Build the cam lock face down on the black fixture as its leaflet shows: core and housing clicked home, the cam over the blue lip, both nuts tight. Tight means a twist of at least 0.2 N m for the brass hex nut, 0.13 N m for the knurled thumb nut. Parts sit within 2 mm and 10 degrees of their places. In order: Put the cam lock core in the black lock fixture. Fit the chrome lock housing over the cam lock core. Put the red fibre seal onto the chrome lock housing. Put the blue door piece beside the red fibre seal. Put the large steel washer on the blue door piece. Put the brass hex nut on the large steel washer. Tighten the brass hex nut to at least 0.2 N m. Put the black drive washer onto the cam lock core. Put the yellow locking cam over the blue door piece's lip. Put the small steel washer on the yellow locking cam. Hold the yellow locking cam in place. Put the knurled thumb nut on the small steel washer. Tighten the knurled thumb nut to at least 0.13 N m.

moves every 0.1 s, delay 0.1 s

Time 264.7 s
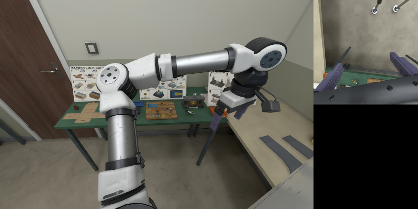C539 R563580323500600501409501459110e474541324 E475539

hold
B503501497
B512502491
B524503482
B536505473
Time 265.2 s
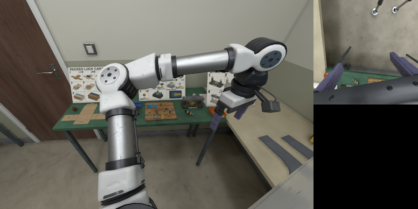C539 R563579323500600501409501459110e474541324 E475539

B547506465
B555507458
B561508453
B565508450
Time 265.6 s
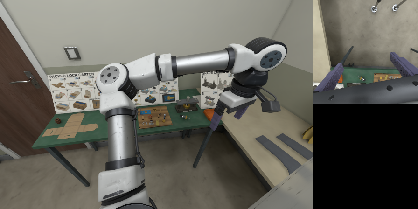C539 R563580323500600501409501459110e474541325 E475539

B566508450
B565508451
B561507453
B556507457
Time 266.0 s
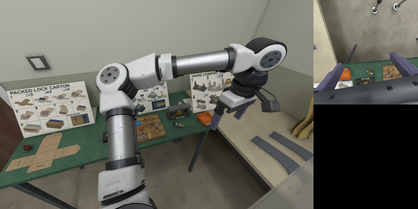C539 R563580323500600501409501459110e475541324 E475539

B548506463
B539505470
B527504478
B515502488
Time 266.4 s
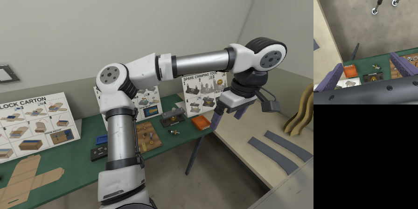C539 R563580323500600500409501459110e474541322 E475539

hold
hold
hold
hold
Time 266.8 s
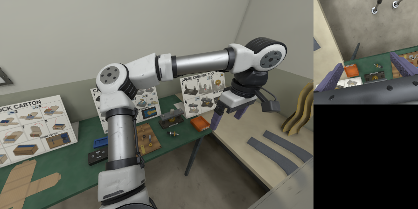C539 R563580323500600501409501459110e474541325 E475539

hold
hold
hold
E507503
E529513
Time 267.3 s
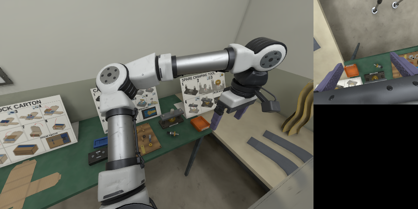C539 R563580323500600501409501459110e475541325 E476539

E559526
E583537
E588539
E569531
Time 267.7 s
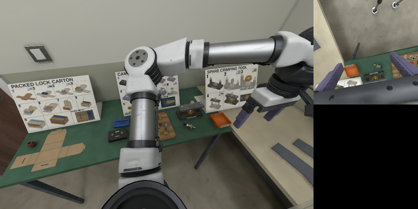C546 R587577303501600500401501486110e502539329 E492546

hold
hold
hold
hold
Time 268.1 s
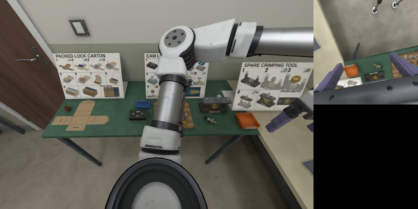C550 R596576291501600500400501500110e516537329 E500550

hold
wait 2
R492501511500500500495
R482503522500501500486
R474509532
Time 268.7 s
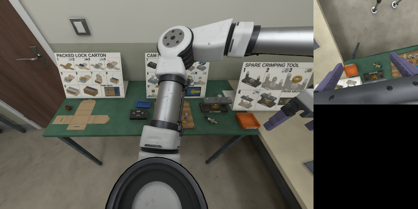C550 R594576294501600500400501501110e515538330 E500550

R470516538500501500478
R467524542
R465532544500501500492
R466538543
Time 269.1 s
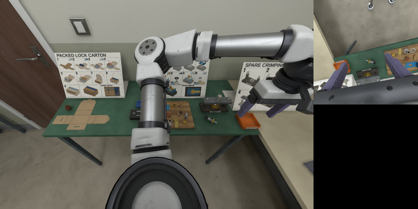C550 R581584310501600500400501502080e499546334 E500550

R468543540500501501493e456515498
R470546538500501501500e459512495
R471547537500501500493e464520496
R472549535500501500500
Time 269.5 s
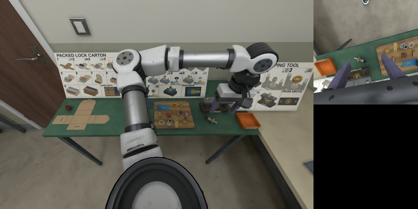C550 R568602328500600500400500504066e480554334 E500550

R473551534500501500494
R474552533
R474552532501501500494
R476549529
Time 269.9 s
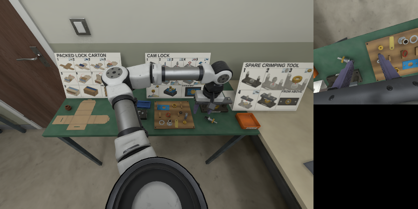C550 R555627344500600500400500505053e465570332 E500550

R479544526500501500497
R483536521
R487528516
R493515509
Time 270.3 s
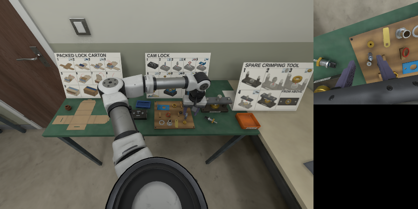C550 R548642352500600499400500506050e461577330 E500550

hold
R500500501
hold
R500500500501499500473
R499503500501497500500
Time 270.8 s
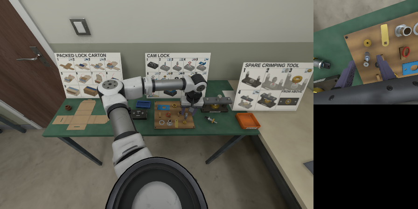C550 R547645354500600500400500506050e460579330 E500550

R497508501500494500500
R497515501
R498518501
R500514500
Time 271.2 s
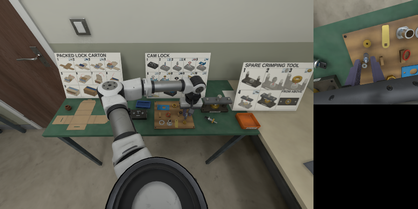C550 R546648354500600500400500500023e459580329 E500550

R501508499
hold
R500501500
R500500501500499500477
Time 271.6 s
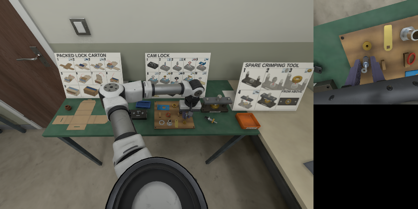C550 R546652354500600500400500501023e460582329 E500550

hold
R500500500
hold
hold
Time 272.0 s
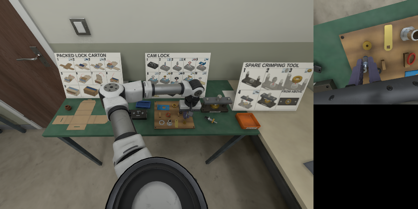C550 R546652354500600500400500500012e460582329 E500550

hold
R495486500500496500500
R487474501500490500500
R469472503500478500500
R452478504500467501500e461491476
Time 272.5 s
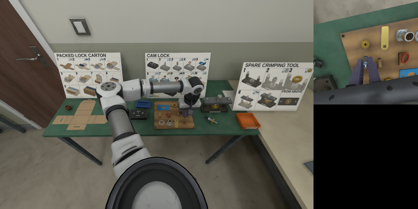C550 R542645355501600500401501489012e454578326 E500550

R443483505500462500500
R440486505499461500500
R439489505499461501500
R439492505500461501500
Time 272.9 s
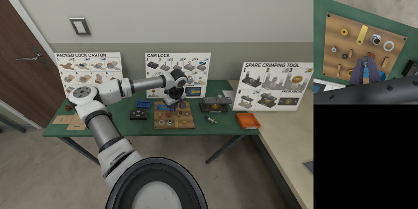C550 R518638357501600500421500438012e436575312 E500550

R439494505500461500500
R438495505500461500500e471498461
R439497505500461501500e475500463
R441500505500463501500
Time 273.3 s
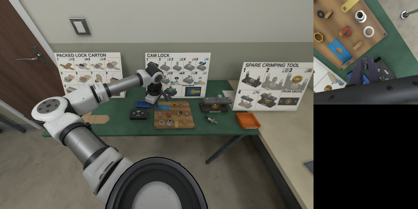C550 R492635359501600500467500405012e424573296 E500550

R450504505500473500500
R462508504500484500500
R479510502500493501500
R493509501
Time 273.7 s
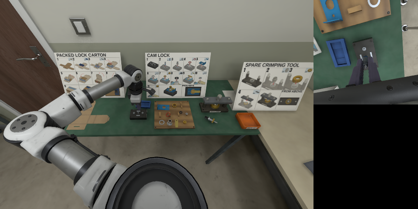C550 R474637361501600500501500400012e419574288 E500550

R500505500
R501502500
hold
hold
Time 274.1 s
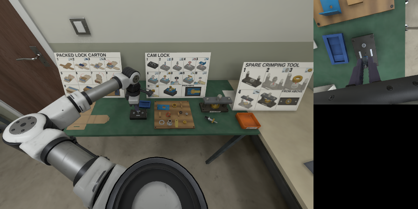C550 R472639361500600500502500400012e419575288 E500550

R500500500
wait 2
R499504500
R499508499
R499510499
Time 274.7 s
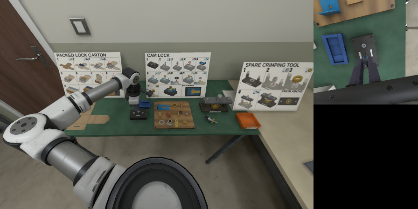C550 R472640361500600500502500400012e419575288 E500550

R500509500
R500506500
R500503500
hold
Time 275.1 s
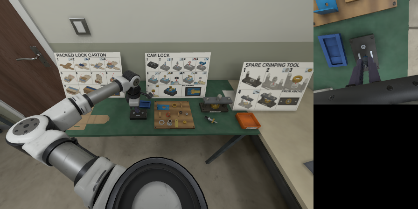C550 R472644361500600500502500400012e419577288 E500550

hold
R500506500
R500512500
R500513500
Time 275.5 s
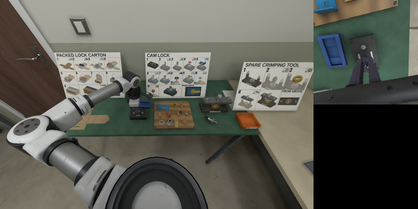C550 R472645361500600500502500400012e419577288 E500550

R500510500
R500508500
R500511500
hold
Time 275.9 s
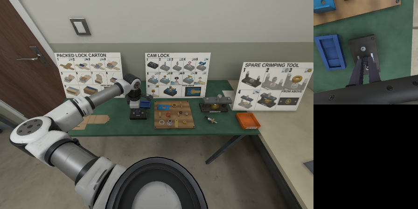C550 R472648361500600501502501400012e419579288 E500550

hold
R500504500499500500500
R500499500
R500497500
hold
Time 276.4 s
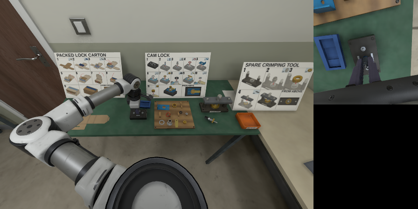C550 R472647361500600500502500400012e419579288 E500550

hold
R500497500500500500510
R500497500500500500507
hold
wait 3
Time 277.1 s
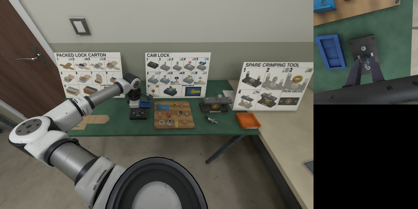C550 R472647361500600501502501400019e419578288 E500550

R500494500
R500481499
R510474496500500500504
R527478491
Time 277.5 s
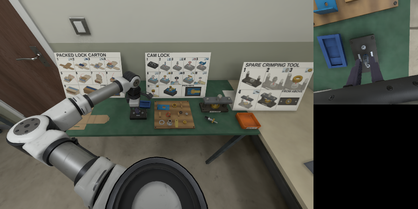C550 R472641360500600500502500400019e419575288 E500550

R542488487500500500508e509497517
R550498484
R553505483
R553509482499501500500
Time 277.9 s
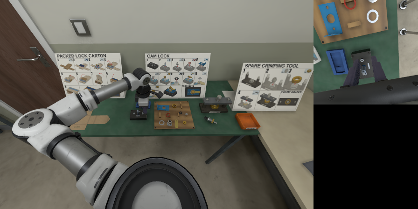C550 R490639355500600501502501400027e424576296 E500550

R552510483
R551511483
R546512485500500500503
R537512488
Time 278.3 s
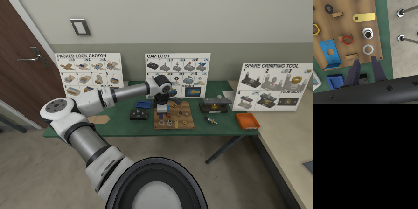C550 R512643347500600500502500400027e433577309 E500550

R524509492
R511505496
R503501499
hold
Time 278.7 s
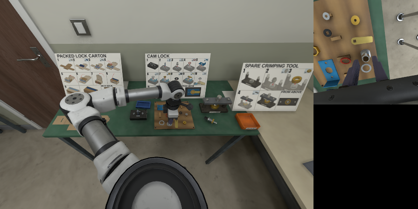C550 R521646344499600500502500400030e437579313 E500550

hold
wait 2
R499503500500501500500
R499506500
R500510500
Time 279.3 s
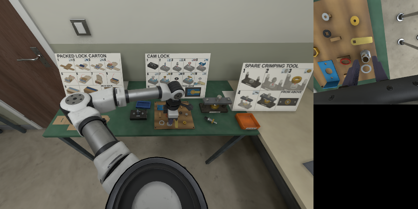C550 R521647344500600500501500400030e437579313 E500550

R500512500
R500511500
R500507500
R500503500
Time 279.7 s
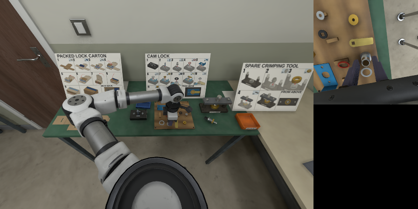C550 R521652344500600500501500400030e437581313 E500550

hold
R500500500500500500470
hold
hold
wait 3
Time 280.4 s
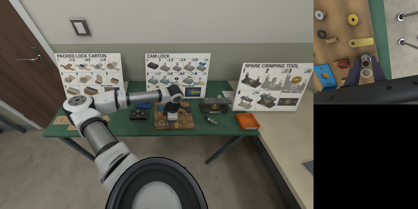C550 R521652345500600500501500400019e437582313 E500550

hold
hold
R498487501
R494474502
R480468507
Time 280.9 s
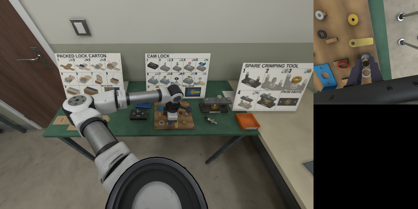C550 R520650345500600500501500400018e437580313 E500550

R465470511
R455475515500500499500
R451481516
R449486517e481495471
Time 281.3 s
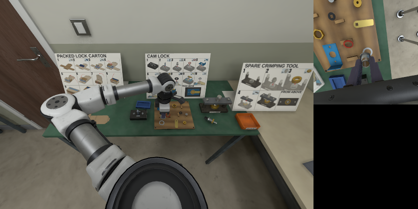C550 R505637350501600500500500400018e427573301 E500550

R448489517e483499473
R448493517
R450497517
R458504514
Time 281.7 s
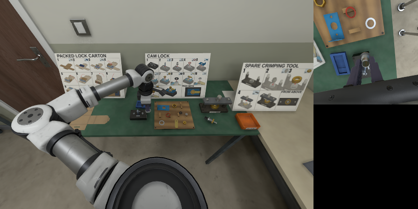C550 R486633356501600500500500400018e421572292 E500550

R469507510
R483510505
R494510502
R500510501
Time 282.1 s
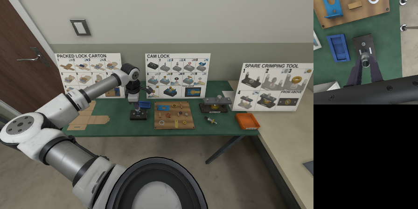C550 R472636361500600500501500400018e419574287 E500550

R501510500
R501507500
hold
hold
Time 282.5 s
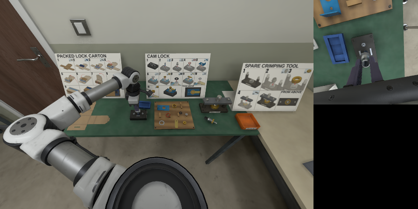C550 R472639361500600500500500400018e419575288 E500550

hold
R500503500
R500507499500501500500
R500511499
R500514500
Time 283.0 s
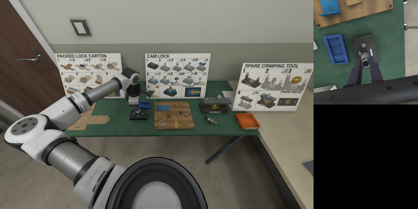C550 R472641361500600500500500400018e419577288 E500550

R500515500
R500515500
R500512500
R500508500
